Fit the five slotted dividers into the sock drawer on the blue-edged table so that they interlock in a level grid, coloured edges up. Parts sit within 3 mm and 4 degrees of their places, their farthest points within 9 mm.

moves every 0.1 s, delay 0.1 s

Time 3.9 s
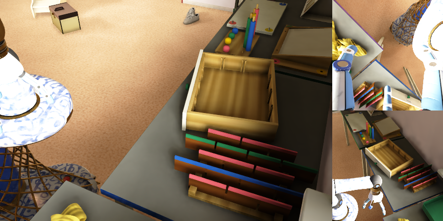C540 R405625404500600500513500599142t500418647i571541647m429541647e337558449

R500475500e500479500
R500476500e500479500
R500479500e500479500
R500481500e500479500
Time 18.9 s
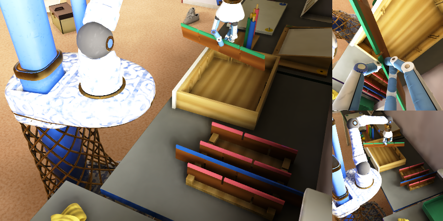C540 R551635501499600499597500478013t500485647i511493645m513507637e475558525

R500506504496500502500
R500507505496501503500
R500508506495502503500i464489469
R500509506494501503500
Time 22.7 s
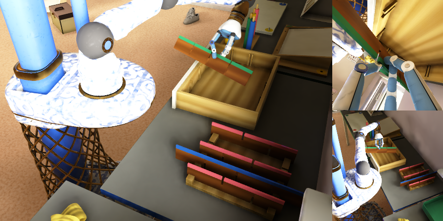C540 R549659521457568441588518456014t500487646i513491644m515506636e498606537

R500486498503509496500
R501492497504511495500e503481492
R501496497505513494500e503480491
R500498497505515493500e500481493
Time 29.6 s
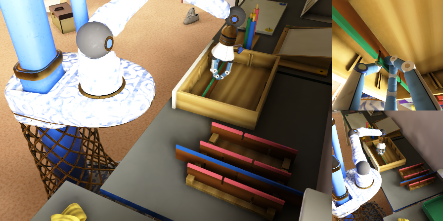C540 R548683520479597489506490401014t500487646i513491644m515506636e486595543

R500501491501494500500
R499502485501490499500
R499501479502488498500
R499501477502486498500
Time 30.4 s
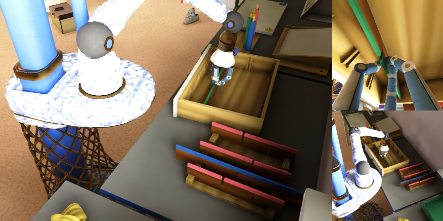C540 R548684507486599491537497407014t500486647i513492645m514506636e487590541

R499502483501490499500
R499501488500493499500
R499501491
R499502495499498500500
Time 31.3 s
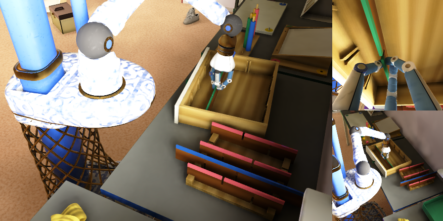C540 R548684501489599491548497413013t500486647i512493645m514507637e488588539

R499500499503486500500t500508496i489497494m503494496
R499500500503482499500t500499500i500499500m499500500
R499500500503480499500t500499500i501500500e498492497
R500500501504480498500t500499500m498499500
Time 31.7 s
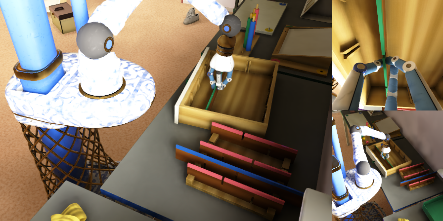C540 R548684501492599493565500424016t500484647i514495646m513509638e488585538

R499501501504480498500t500499499i501500499m498499499
R499500501504480498500t500495499i504504499m492502502
R499500501503480498500t500489499i509510499m479506506e499490495
R500499501503481497500t500489500i511515499m473505507
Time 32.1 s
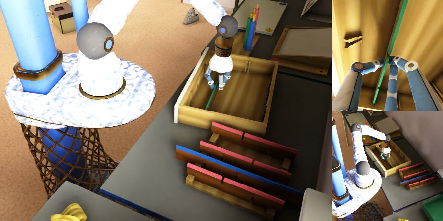C540 R548684502497600497584501446017t500480646i517499646m508510639e488580535

R500497501503483497500t500494500i508515500m476504506
R500493500502489499500t500500501i502508501m484500504
R499488500501495500500t500502500i498502501m491499502
R499481500m495499501e492491499
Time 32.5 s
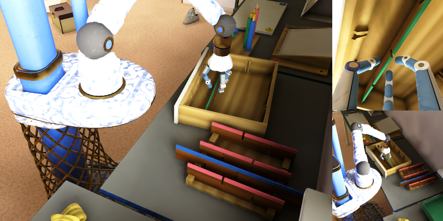C540 R548682502500600500594500465036t500473647i525513646m482514646e487575533

R500477500e490491500
R500478500i499500500
R500481499m499500500
R500487500
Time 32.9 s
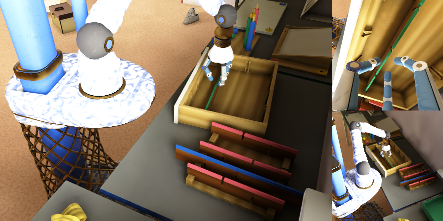C540 R548673502500600500594500466036t500474647i523513646m478513646e483571532

R500494500
hold
R500499500
hold
hold
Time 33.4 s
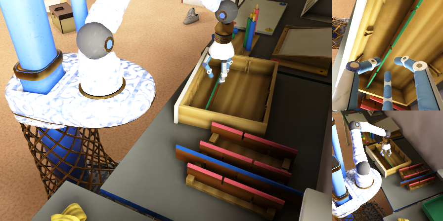C540 R548670502500600500594500466036t500474647i523513646m478513646e482569531

hold
R500499499
R500498498500499500500
R500498494500497500500
R499498481500491500500
R498498466500483500500e512491484
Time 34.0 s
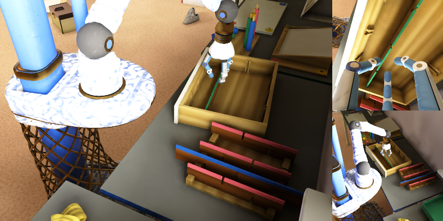C540 R548669501500600500595500468036t500474647i523513646m478513646e482569530

R498498450500476500500e518488475
R498499440500471500500e522486466
R497500434500468500500e524487460
R497500434499467500500e523490458
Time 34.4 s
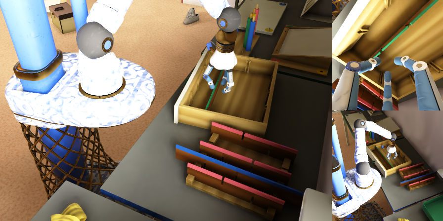C540 R547669481500600501600500501036t500474647i523513646m478513646e490563519

R497500433499466500500e523492456
R497501433499467500500e522495454
R496503433499467500500e521499453
R497505433499467500500e520503452
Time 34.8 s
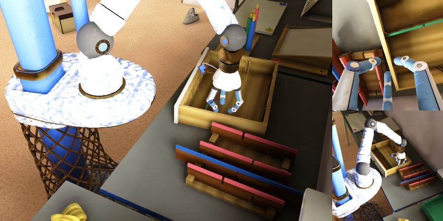C540 R546669452500600501588500548036t500474647i523513646m478513646e500560500

R497508438499469500500e518506453
R497509444500472500500e514508457
R497508459500479500500
R499507476499488499500
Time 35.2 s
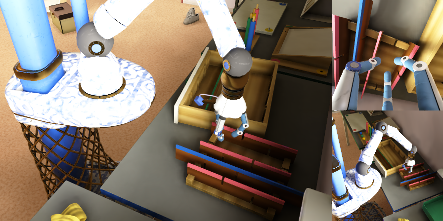C540 R544673425500600501557500582036t500474647i523513646m478513646e508562479

R500504490499495499500
R500502497
hold
hold
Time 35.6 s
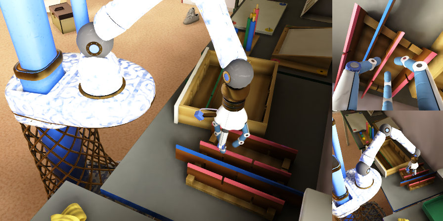C540 R544675418500600501547499588036t500474647i523513646m478513646e509564473

hold
R500502500t500505500i496498500m504498500
R500505500
R499510499t500505500m504498500
R499514499500499500500t500505500i496498500m504497500
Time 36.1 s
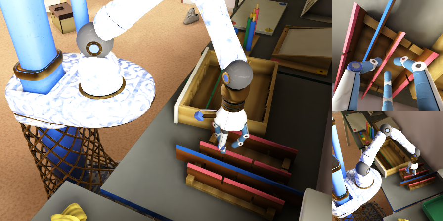C540 R544676418500600500547500588030t500477647i520512646m480512646e509564473

R500516500t500505500i496498500m504497500
R500515500t500505500i496498500m504497500
R500511500t500505500i496498500m504498500
R500506500t500505500i496498500m504498500
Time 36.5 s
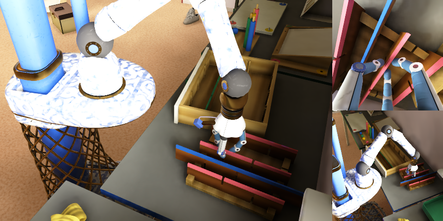C540 R544682418500600500547500589020t500483647i516509646m484509647e512567471

R500502500t500505500i496498500m504498500
R500501500t500505500i496498500m504497500
Rt500500499i496497500m504497500
Rt500499500i496497500m505497500
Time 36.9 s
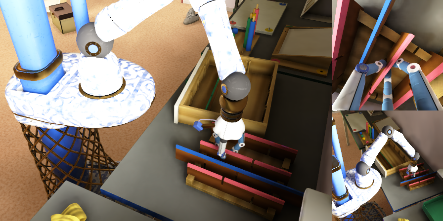C540 R544684418500600500547500589010t500488647i512507647m488507647e512568471

Ri501500500m505497500
Rm506496500
Rt500506498i493496497m507495496
Rt500517491i479488487m519488485
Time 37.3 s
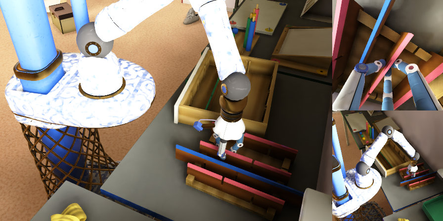C540 R544684418500600500547500589008t500486647i511506647m493505648e512568471

Rt500526483i469482474m529482472
Rt500528480i469481470m531481468
R500499500t500528481i469482471
R500496500
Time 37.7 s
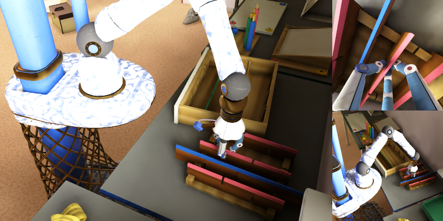C540 R544684418500600500547500589000t500489646i506504645m496504646e512568471

R499493500e499498505
R499488500
R500484500
R500484499
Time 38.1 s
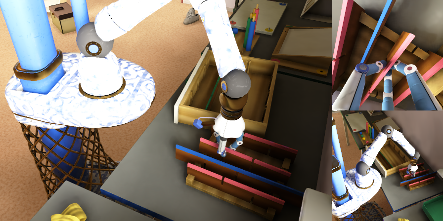C540 R544681418500600500546500589000t500489646i506504645m496504646e512567472

R500488500
R500494500
R500497500
R500499500
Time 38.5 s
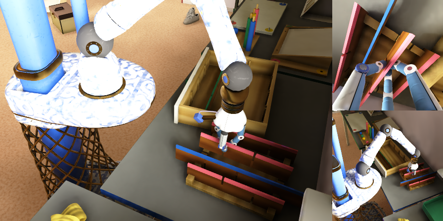C540 R544676418500600500546500589000t500489646i506504645m496504646e510564473

hold
hold
R500497500
R500491500
R500480500
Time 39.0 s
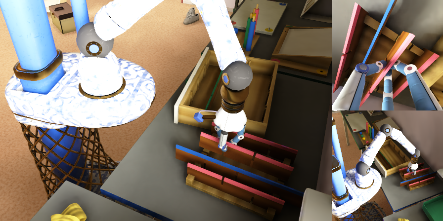C540 R544676418500600500547500589000t500489646i506504645m496504646e509564473

R500470501
R499464508e484484513
R499466518500499500500
R499476535499498500500
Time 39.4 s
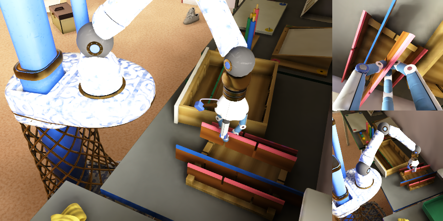C540 R544664419501600500546499589000t500489646i506504645m496504646e504558476

R498487549499497499500
R498495557500497499500e475485530
R498499559500497499500e477489530
R498500560500497499500e476491527
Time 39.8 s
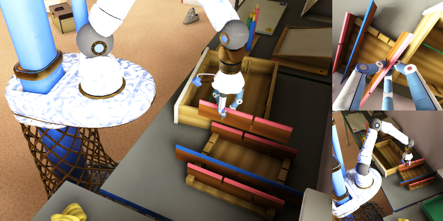C540 R543657439502600499543500590000t500489646i506504645m496504646e493551488

R497500561500496499500e475492525
R497500560500496499500e477494523
R498501559500497499500e479497521
R498505555500497500500e483500520
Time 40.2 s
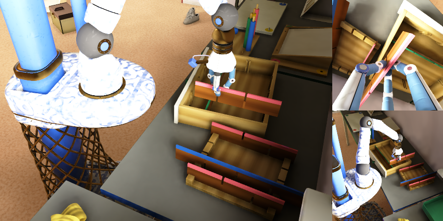C540 R542657465504600498538500592000t500489646i506504645m496504646e482547499

R498508549500497499500e488503519
R499510533
R499511517501499500500
R500511506
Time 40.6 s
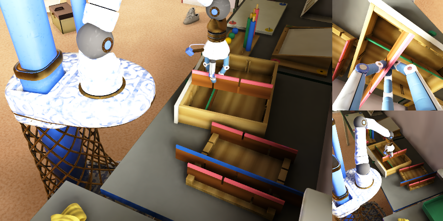C540 R541660485505600497535501594000t500489646i506504645m496504646e477548508

R500509502
R500505500
R500503499
R500501499
